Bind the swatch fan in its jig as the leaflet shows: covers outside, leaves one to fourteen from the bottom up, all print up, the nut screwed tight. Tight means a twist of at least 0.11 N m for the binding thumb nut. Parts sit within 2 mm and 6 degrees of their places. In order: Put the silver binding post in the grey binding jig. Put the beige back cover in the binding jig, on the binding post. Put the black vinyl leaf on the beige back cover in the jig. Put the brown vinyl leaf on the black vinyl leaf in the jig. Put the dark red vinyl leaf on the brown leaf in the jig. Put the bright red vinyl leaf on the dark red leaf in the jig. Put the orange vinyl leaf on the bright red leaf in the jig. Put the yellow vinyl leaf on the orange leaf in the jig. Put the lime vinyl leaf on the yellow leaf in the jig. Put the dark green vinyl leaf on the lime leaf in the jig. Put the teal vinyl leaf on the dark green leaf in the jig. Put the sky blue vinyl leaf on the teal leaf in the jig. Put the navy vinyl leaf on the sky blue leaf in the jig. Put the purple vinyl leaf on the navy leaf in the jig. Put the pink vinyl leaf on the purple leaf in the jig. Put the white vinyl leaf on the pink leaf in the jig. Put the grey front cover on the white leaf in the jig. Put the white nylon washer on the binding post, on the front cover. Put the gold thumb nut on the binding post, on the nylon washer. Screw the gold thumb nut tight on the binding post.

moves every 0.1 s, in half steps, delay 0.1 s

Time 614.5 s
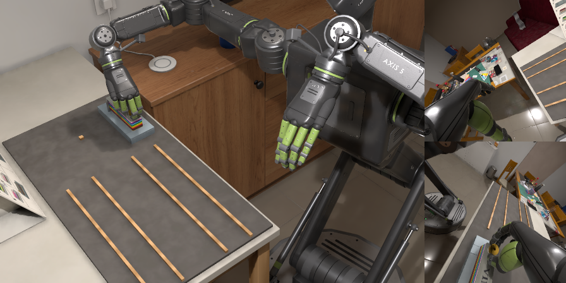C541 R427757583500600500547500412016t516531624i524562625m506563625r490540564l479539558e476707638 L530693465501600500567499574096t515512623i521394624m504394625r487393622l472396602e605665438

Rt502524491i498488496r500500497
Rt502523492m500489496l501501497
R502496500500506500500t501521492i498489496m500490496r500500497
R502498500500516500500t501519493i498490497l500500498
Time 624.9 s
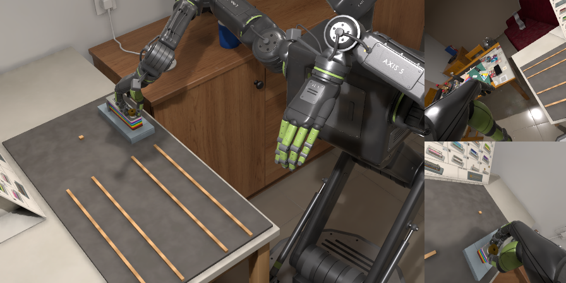C541 R427758583499600499411500545017t515531624i523563625m506562625r490543556l478542551e481696641 L530693465501600500567499574096t515512623i521394624m504394625r487393622l472396602e605666438

hold
hold
hold
Rt501505499i500497499m500497499
Rt500499500i500501500m500501500
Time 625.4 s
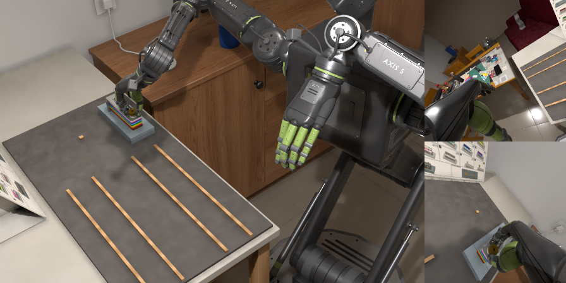C541 R427758583500600499412500547017t515531624i523563625m506562625r490543556l478542551e481696641 L530693465500600500567499574096t515512623i521394624m504394625r487393622l472396602e605666438

Rt500498500i500503500m500503500
Rt500496500i500505500m500505500
Rt500492500i500508500m500509500r500499502l500499501
Rt500492500i500506500r500497504l501497503
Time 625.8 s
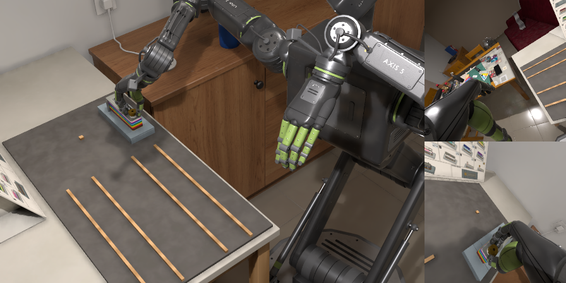C541 R427757583499600499412500547023t515528625i524566625m506565625r490543556l478542551e481696641 L530693465500600500567499574096t515512623i521394624m504394625r487393622l472396602e605666438

Rt500495500r500498506l500498505
Rt500499500r500500504l500499503
Rr500500503l500500502
Rm501500500r500500502l501500502
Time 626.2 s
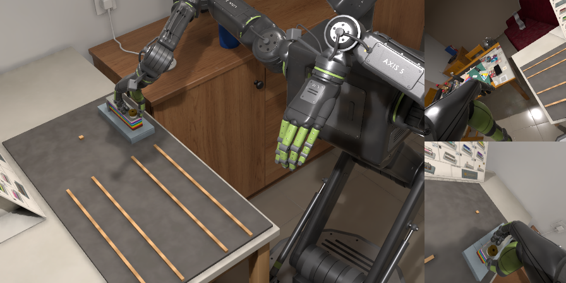C541 R427757583499600499412500547036t515521625i524572625m506572626r490541562l478539556e481696641 L530693465500600500567499574096t515512623i521394624m504394625r487393622l472396602e605666438

Rr500500502
Rr500500502
R501498498500492500500r500500502l500500502
R501498498500482500500
R502498500500462500500r500500502l500500502
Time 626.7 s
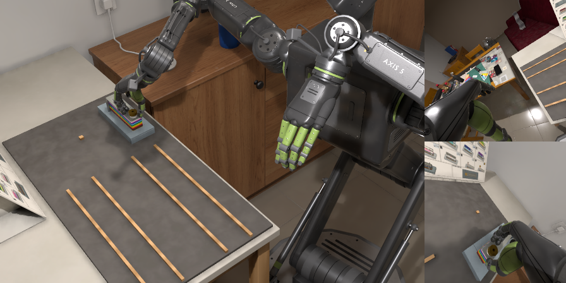C541 R427758583500600499411500545036t515521625i524572625m507572626r490541564l479539558e481695641 L530693465501600500567499574096t515512623i521394624m504394625r487393622l472396602e605666438

R502498501500440500500e552472526
R504498501500424500500
R504498499500416498500
R502498500500416498500
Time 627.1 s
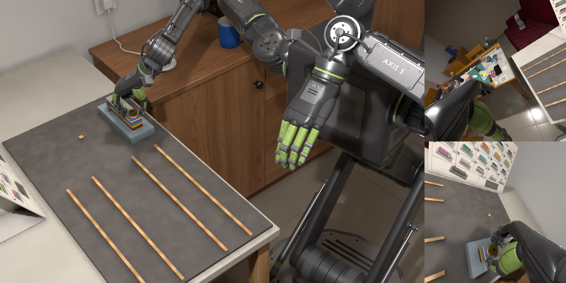C541 R427758583500600499400500497036t515521625i524572625m507572626r490541566l479539560e494688646 L530693465500600500567499574096t515512623i521394624m504394625r487393622l472396602e605666438

R502498500500428500500
R500498500498436500500
R500498500498440500500e506490499
R500496500500442500500
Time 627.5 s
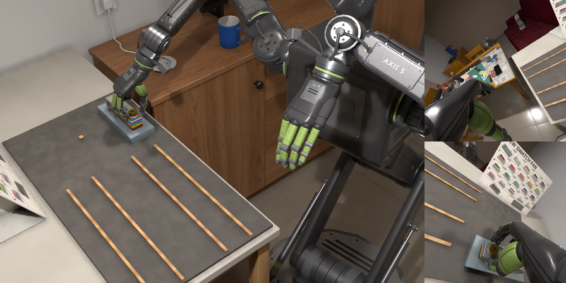C541 R427758583501600499415501447036t515521625i524572625m507572626r490541566l479539560e498684647 L530693465500600500567499574096t515512623i521394624m504394625r487393622l472396602e605666438

R500496500500440500500
R501498498500440500500
R501498498500432500500
R501498498500418500500
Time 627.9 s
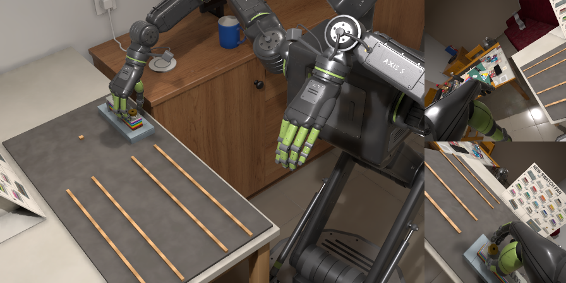C541 R427757583501600500446500416036t515521625i524572625m507572626r490541566l479539560e495694649 L530693465500600500567499574096t515512623i521394624m504394625r487393622l472396602e605666438

R501498496500408500500
R501498496501402498500
R501498498501402498500
R501498498500410500500
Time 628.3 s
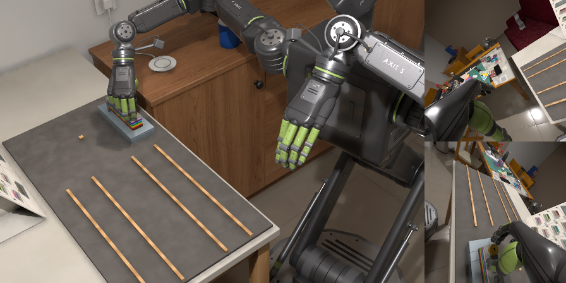C541 R427757583501600500513500401036t515521625i524572625m507572626r490541566l479539560e482703642 L530693465500600500567499574096t515512623i521394624m504394625r487393622l472396602e605666438

R502498500500426500500
R502498500502448500500
R502498500504468499500
R502498500502486500500
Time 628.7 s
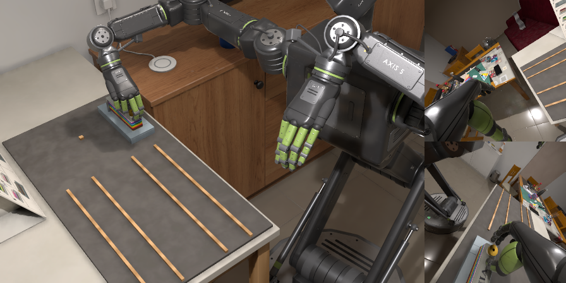C541 R427757583500600500558500419036t515521625i524572625m507572626r490541566l479539560e473707636 L530693465500600500567499574096t515512623i521394624m504394625r487393622l472396602e605666438

hold
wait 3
R502498500
hold
hold
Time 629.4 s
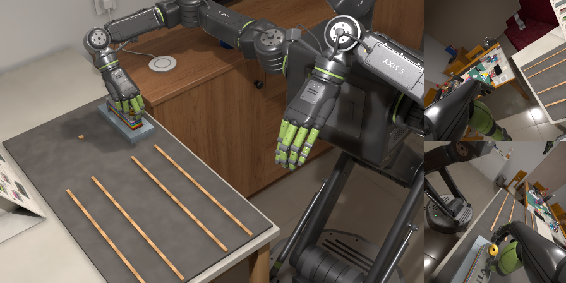C541 R427757583500600500561500421036t515521625i524572625m507572626r490541566l479539560e473707635 L530693465500600500567499574096t515512623i521394624m504394625r487393622l472396602e605666438

hold
Re498508500
hold
Re498514499 Le498500499
hold
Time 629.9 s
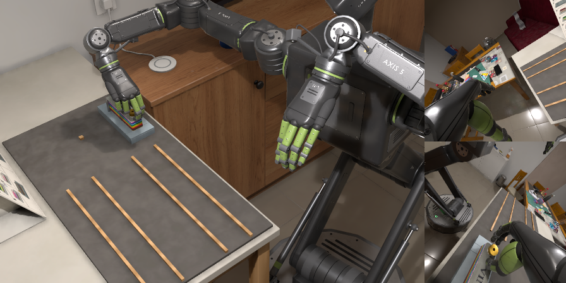C541 R427757583500600500561500421036t515521625i524572625m507572626r490541566l479539560e473708635 L530693465500600500567499574096t515512623i521394624m504394625r487393622l472396602e605666439

Re498512499 Le500498498
hold
Re500512498 Le498500500
R502498501
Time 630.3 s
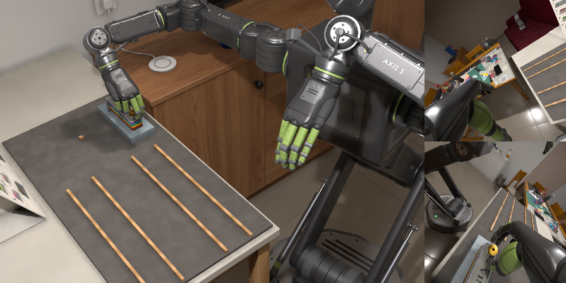C541 R427758583501600500561500421036t515521625i524572625m507572626r490541566l479539560e473711635 L530693465500600500567499574096t515512623i521394624m504394625r487393622l472396602e605666438

Re500512498 Le496500501
hold
Re499512496
hold
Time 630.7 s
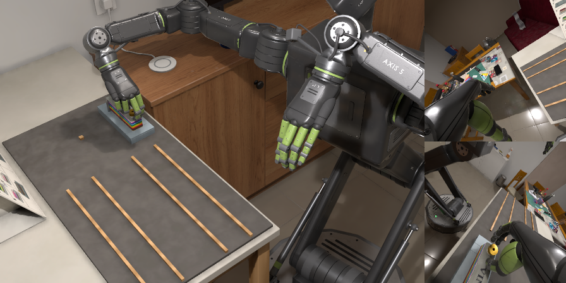C541 R427758583501600500561500421036t515521625i524572625m507572626r490541566l479539560e472714635 L530693465500600500567499574096t515512623i521394624m504394625r487393622l472396602e605666438

R502496500e500516498 Le498500499
Re499516496 Le502492501
hold
hold
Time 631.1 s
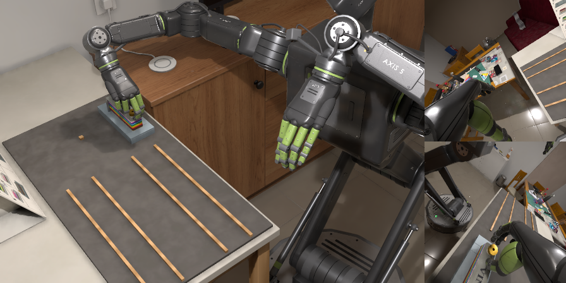C541 R427757583501600500561500421036t515521625i524572625m507572626r490541566l479539560e472716635 L530693465501600500567499574096t515512623i521394624m504394625r487393622l472396602e605666438

hold
hold
Rt500511500i500490500m500489500
Rt501508499i500497500m499496499r500500499l500500499
Rt500504500i500497500m500497500r500499500l501500500
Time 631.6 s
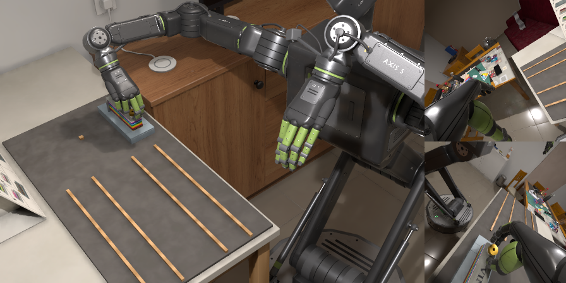C541 R427757583501600500561500421023t515528625i524566626m507566626r490541566l478539560e472716635 L530693465500600500567499574096t515512623i521394624m504394625r487393622l472396602e605665438

Rt500503500i500497500m500498500
Rt501513496i499492498m500492498r500500499l500500499
Rt503525491i498486496m499486495r500500497l500500497
Rt503529488i498486495m499486494
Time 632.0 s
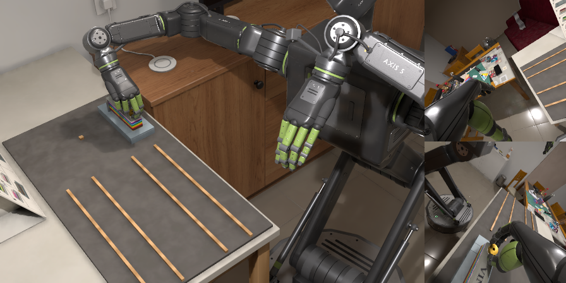C541 R427757583501600500561500421018t515531624i523563625m506564625r490540566l479539559e472716635 L530693465500600500567499574096t515512623i521394624m504394625r487393622l472396602e605665438

Rt502522492i499489497m499488495r500500497l501501497
Rt502522492i498488496m500487495r500500497
Rm500488495l501501498
R502496500500504502500t501521493i498490497r500500497l500500498
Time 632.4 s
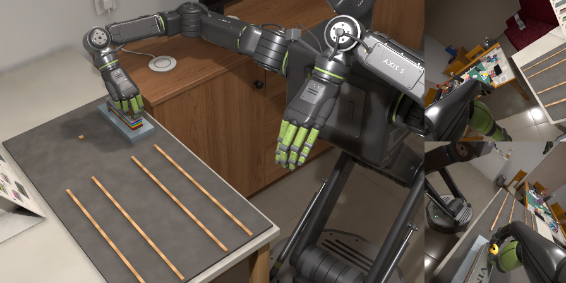C541 R427757583501600500561500421016t515532624i523562625m506563625r490540561l479540555e472716635 L530693465500600500567499574096t515512623i521394624m504394625r487393622l472396602e605665438

R502496500500516502500t501519493i499491497m499490496l500500498
R502496500500534500500t501518494i499492497r500501497l500500498
R502498500500554500500t502516495i499493498m500491497r500501497l500501498
R502498500500574502500e550546533
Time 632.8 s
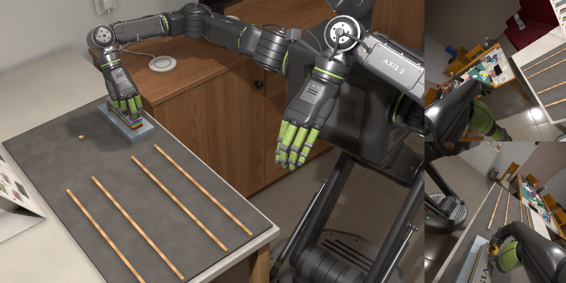C541 R427757583501600500539500408016t514532624i524562625m506563625r490541558l479540553e477720639 L530693465501600500567499574096t515512623i521394624m504394625r487393622l472396602e605665438

R502498500500588502500t502515495m500492497r500501498l500501499
R501498498500598502500t502513496i499495498m500493497l500501499
R502498500500600502500t502510497i499496499m500494498r499501499e563534529
R502498500500600502500t502512496m500493497r499501499
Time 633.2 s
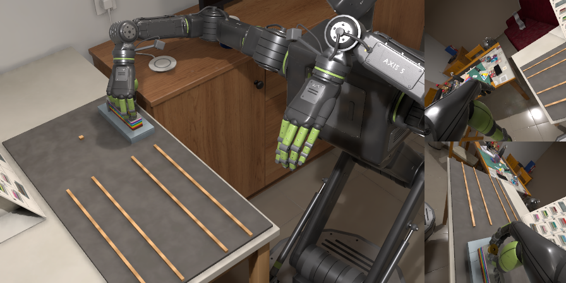C541 R427757583501600501470501404017t514531624i524562625m507564625r490542556l478542551e490729646 L530693465500600500567499574096t515512623i521394624m504394625r487393622l472396602e605665438

R501498498500602502500t502515495i499494498m499492496e544516518
R501498498500602502500t502516495i498493498m499491496r500501499
R500498498500602502500t502517494i498492497e508496506
R500496498500602502500t503519493m500490496
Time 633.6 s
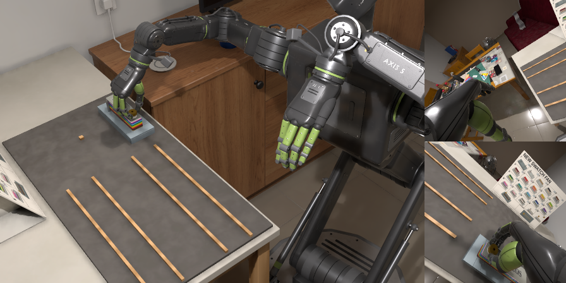C541 R427758583501600501413501451016t515531624i523562625m506563625r490543556l478542551e496730649 L530693465500600500567499574096t515512623i521394624m504394625r487393622l472396602e605665438

R500496498500602502500i499491497e462480487
R500496498501598504500t503520493
R500496498501586504500m500489496
R500496498500568502500i498491497
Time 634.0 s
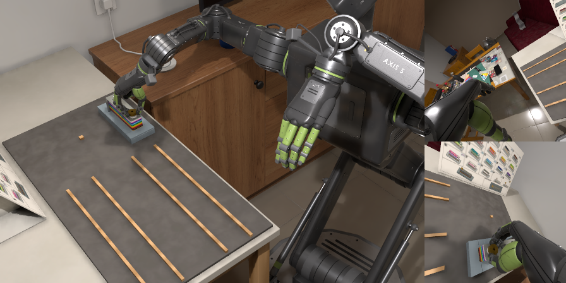C541 R427758583500600500402500519016t515532624i524562625m506563625r490543556l478542551e487724645 L530693465500600500567499574096t515512623i521394624m504394625r487393622l472396602e605665438

R500496498500548500500
R500496500502530500500
Rt502516495i498493498m499491496
Rt502512497i499495499m499493497
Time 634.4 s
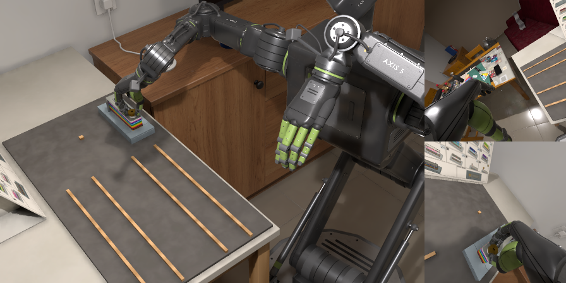C541 R427758583500600500410500543016t515532624i524562625m507563625r490543556l478542551e481720641 L530693465501600500567499574096t515512623i521394624m504394625r487393622l472396602e605665438

R502496500500500500500
Rt502512497
Rt501507498i499497499m500496498
Rt500501500i499500500m500499500
Rt500498500i500502500m500502500
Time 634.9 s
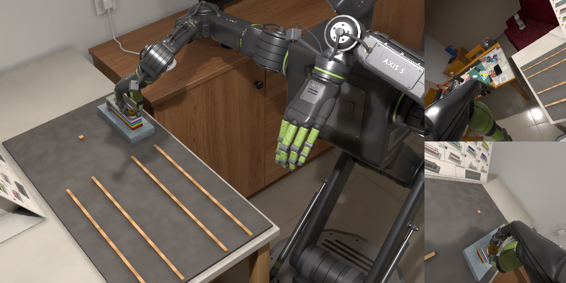C541 R427758583501600500410500543017t515531624i524562625m506564625r490543556l478542551e481720641 L530693465500600500567499574096t515512623i521394624m504394625r487393622l472396602e605665438

Rt500496500i500504500m500504500
Rt500493500i500508500m500508500r500499502l500499501
Rt501492500r500499504l501498503
Rt501495500i500505500l501498506
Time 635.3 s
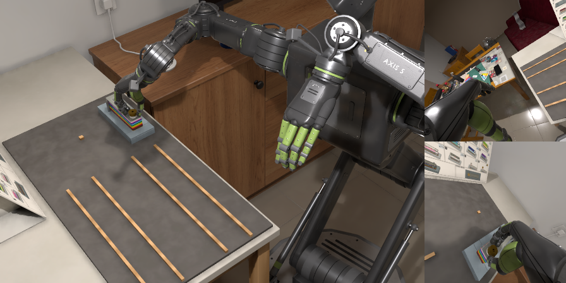C541 R427758583500600500410500543031t514524624i523570625m506571625r490542557l478541552e481720641 L530693465500600500567499574096t515512623i521394624m504394625r487393622l472396602e605665438

Rr500499506l501498504
Rl500500502
Rr500500503l500500502
Rr500500502l500500502
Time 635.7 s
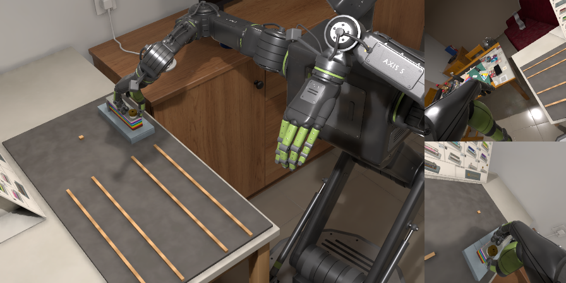C541 R427758583500600500410500543035t515521624i524571625m506572626r490541563l478539557e481720641 L530693465500600500567499574096t515512623i521394624m504394625r487393622l472396602e605665438

Rr500500502
R502498500500494500500l500500502e504510499
R502498500500484500500r500500502
R502498500500468500500r500499501
R502500500500448498500
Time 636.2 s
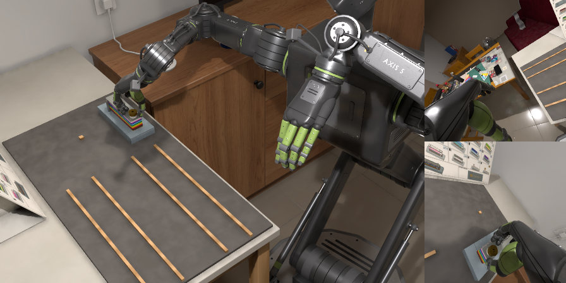C541 R427758583500600500407500538035t515521624i524571625m506572626r490541565l478539559e482722642 L530693465500600500567499574096t515512623i521394624m504394625r487393622l472396602e605665438

R502498500500428498500e557534529
R502498501500412498500
R502498500498404499500e552528520
R502498500498402499500e536522512
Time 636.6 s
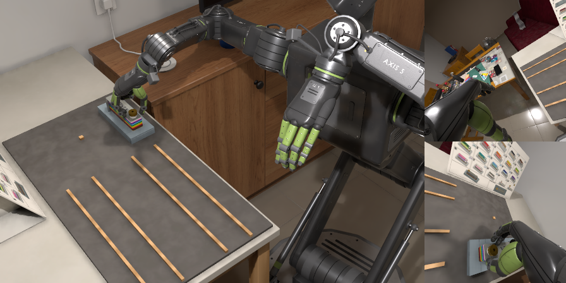C541 R427758583502600501402502478035t515521624i524571625m506572626r490540566l478539559e495729648 L530693465500600500567499574096t515512623i521394624m504394625r487393622l472396602e605665438

R500498500498402500500
R500498500498400500500e490502494
R501498498500400498500
R501498498500400498500e453490479
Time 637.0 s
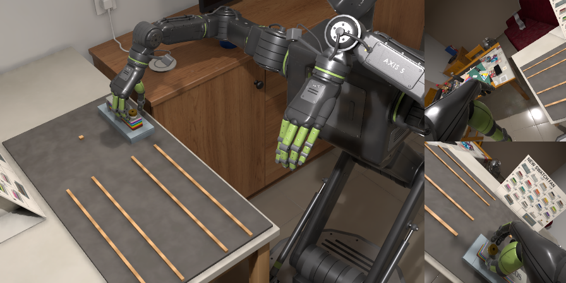C541 R427758583501600500435501424035t515521624i524572625m506572626r490540566l478539559e496730648 L530693465500600500567499574096t515512623i521394624m504394625r487393622l472396602e605665438

R501498498500400500500
R501498498500400500500
R502498500500406498500
R502496500500416498500
